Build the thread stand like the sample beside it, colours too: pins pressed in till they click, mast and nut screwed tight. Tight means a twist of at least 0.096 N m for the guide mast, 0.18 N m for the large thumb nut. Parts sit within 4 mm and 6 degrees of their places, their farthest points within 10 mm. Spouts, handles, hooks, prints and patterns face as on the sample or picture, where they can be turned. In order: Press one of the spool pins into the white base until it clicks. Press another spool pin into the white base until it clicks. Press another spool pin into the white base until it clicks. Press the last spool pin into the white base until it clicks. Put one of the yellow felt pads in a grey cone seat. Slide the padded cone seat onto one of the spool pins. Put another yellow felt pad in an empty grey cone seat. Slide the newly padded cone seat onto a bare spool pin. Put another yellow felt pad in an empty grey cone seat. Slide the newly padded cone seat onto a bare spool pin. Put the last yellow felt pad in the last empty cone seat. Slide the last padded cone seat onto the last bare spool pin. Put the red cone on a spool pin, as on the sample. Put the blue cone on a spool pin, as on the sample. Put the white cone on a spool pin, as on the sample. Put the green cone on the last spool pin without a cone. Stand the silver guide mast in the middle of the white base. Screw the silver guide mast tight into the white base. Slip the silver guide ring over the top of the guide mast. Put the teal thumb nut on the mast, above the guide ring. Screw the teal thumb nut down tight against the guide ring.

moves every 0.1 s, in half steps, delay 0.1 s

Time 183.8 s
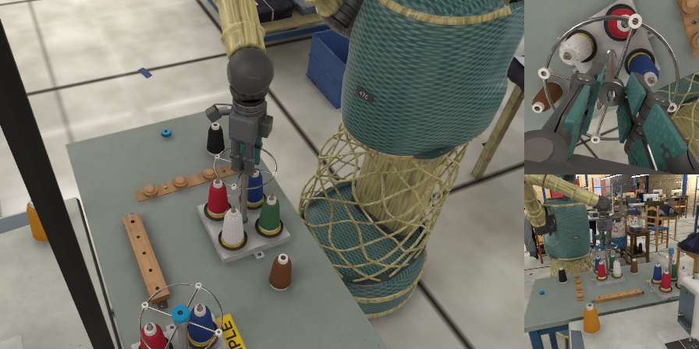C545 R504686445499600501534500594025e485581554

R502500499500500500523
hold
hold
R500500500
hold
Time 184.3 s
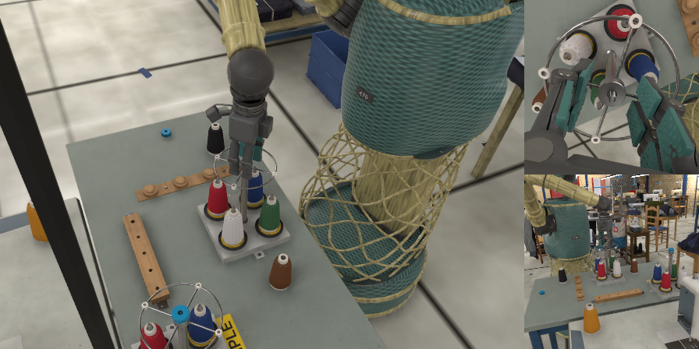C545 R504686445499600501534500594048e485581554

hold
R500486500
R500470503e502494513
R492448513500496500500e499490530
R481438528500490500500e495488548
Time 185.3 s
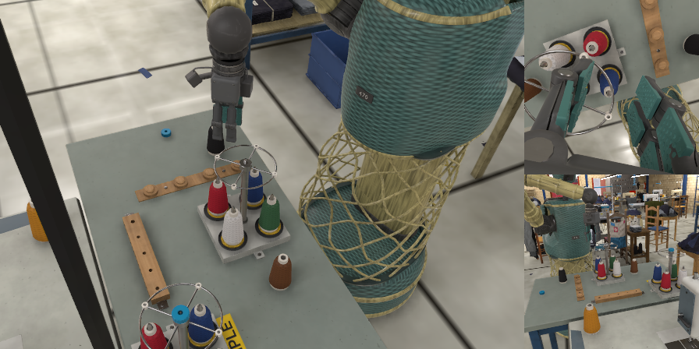C545 R490675465499600500512500599048e477583579

R442536581501474502500e464538583
R444542580503474500500e466542579
R446544579502474499500e470544578
R446546579500476500500e473546579
R447550577501476502500e476548576
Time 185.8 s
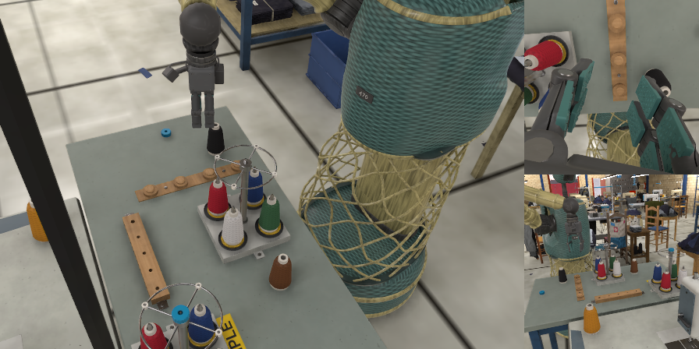C545 R475686487499600499487501599048e468595602

R449552576503474500500e478550572
R449554573503476500500e481552570
R449556573500476500500e485552572
R451558572500476500500e489552570
R450560571501478502500e491554566
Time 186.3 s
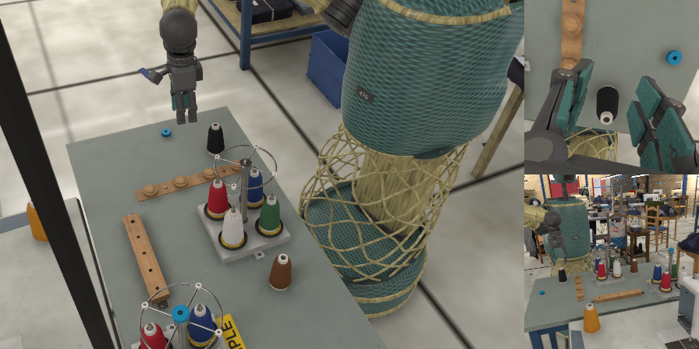C545 R461701507500600499464500593048e463609622

R451564570501478502500e494554561
R455566567503478500500e496554560
R457566563500480500500
R459570559500482500500
R466570552501484502500
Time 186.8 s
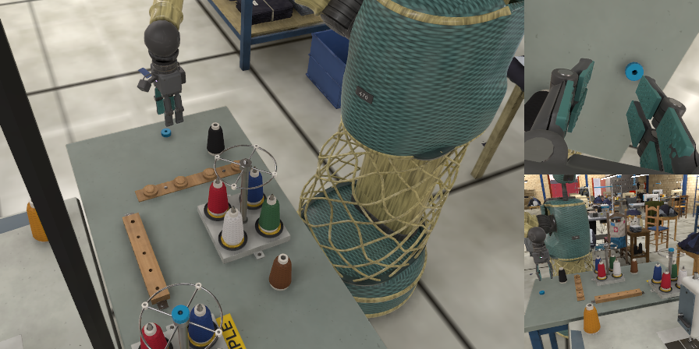C545 R448720525500600500447500585048e462624638

R479558532501488502500e495534521
R489538515
R496518505
hold
hold
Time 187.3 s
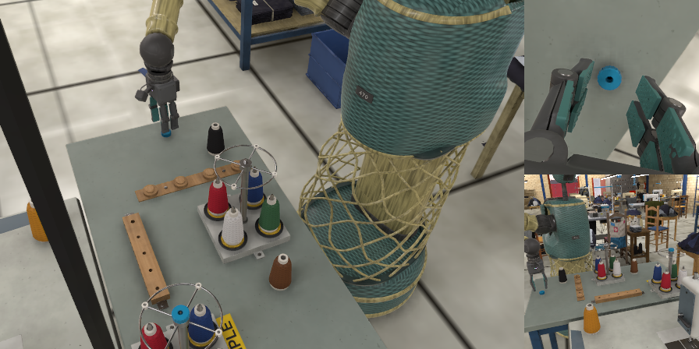C545 R445729530499600500442500582048e461629641

hold
R502500499
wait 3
R500500497
hold
R502498499
hold
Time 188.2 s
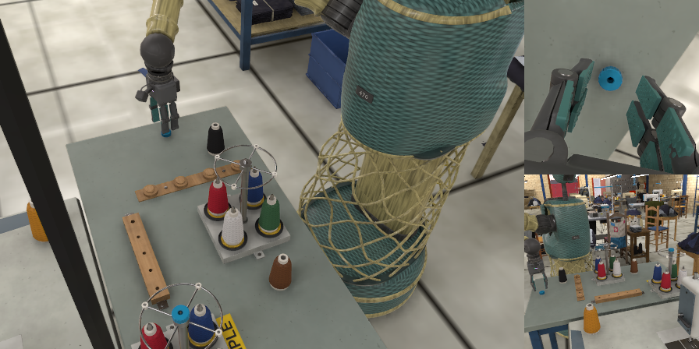C545 R445729529499600500442500582048e461629641

R502508499500498500500
R502522496
R502534496
R500538497
R500530500
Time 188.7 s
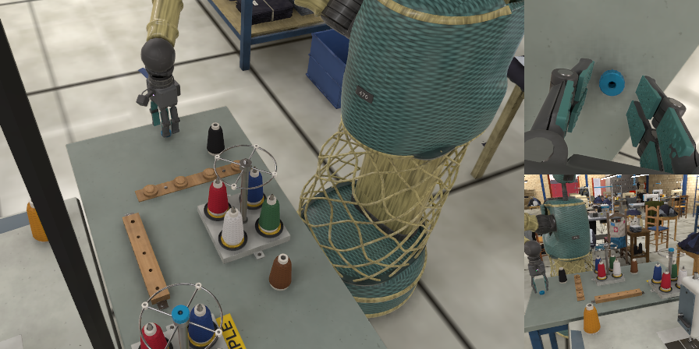C545 R445735529499600500441500581048e460630638

hold
R502502499
hold
R502498499500500500460
R500498500500500500460
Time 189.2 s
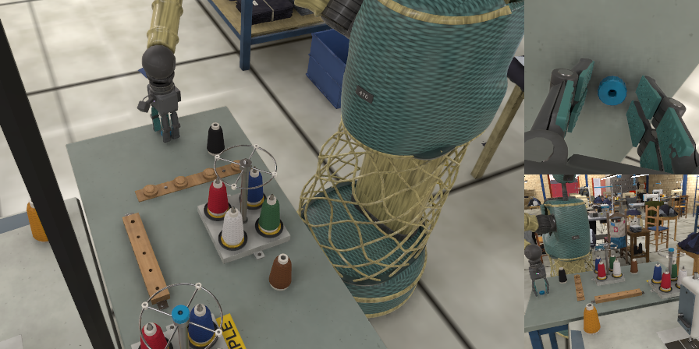C545 R445737529499600500441500581048e459630638

R500498500500500500460
R502500499500500500468
hold
hold
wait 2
R500496500e501506504
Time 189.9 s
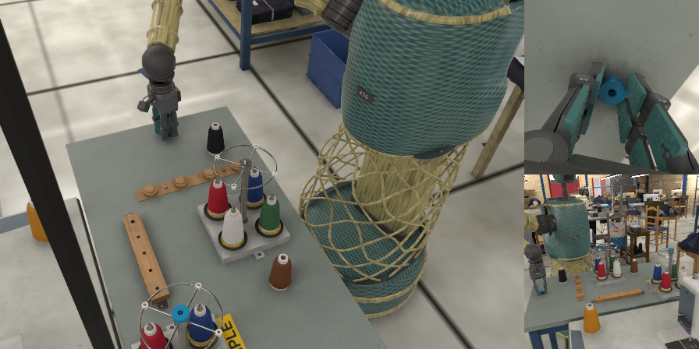C545 R445737529500600500441500581026e459630638

R502488499
R504464495
R508438484
R521420468e506466488
R533416449e502460469
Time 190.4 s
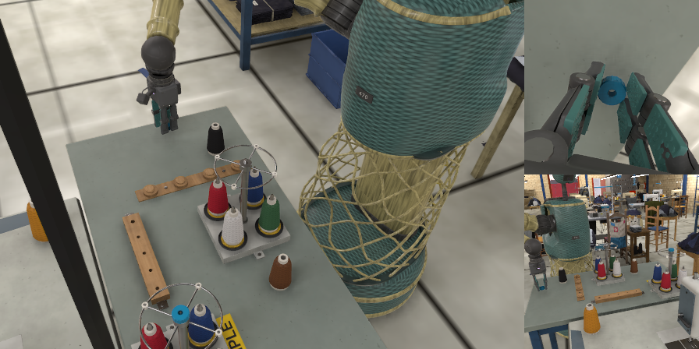C545 R447726526499600500441500581026e461626638

R539420438e500452453
R541426431e500450441
R543430427e502450437
R545434426e503452436
R547436424e504454433
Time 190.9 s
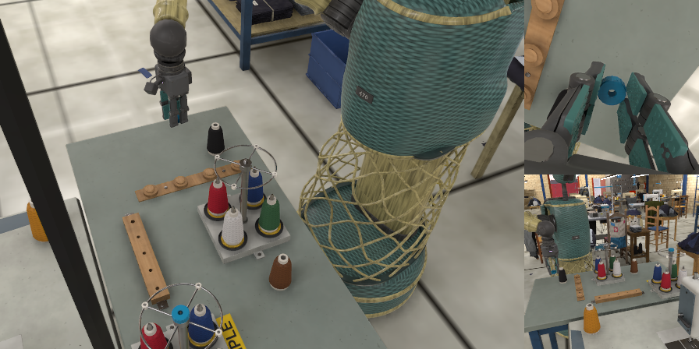C545 R458706507499600500441499581026e461613622

R548440423e506454429
R548442423e509456427
R549444420e512458427
R548446419e512460425
R550448419e515462425
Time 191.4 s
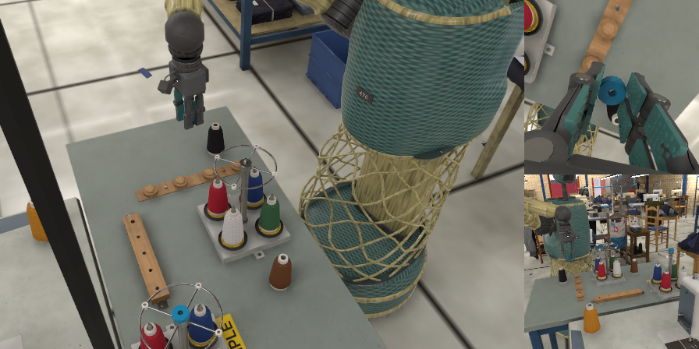C545 R471690486499600500442499581026e464601601

R550450419e518466423
R552452418e520468422
R552454415e521470420
R552458415e523472419
R554462414e526478417
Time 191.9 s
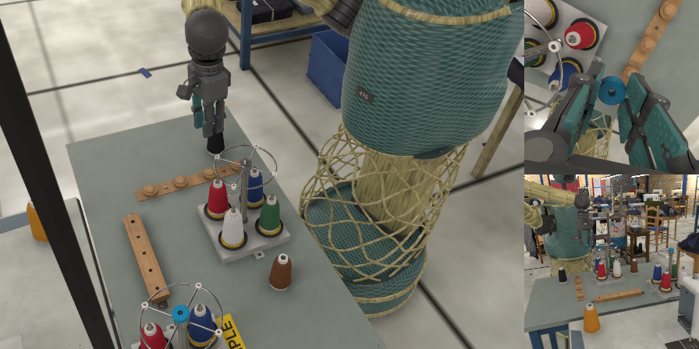C545 R485677464499600501442499581026e470592579

R554466414e529480417
R552478415e529486417
R549488420e525492422
R533506447
R517518473
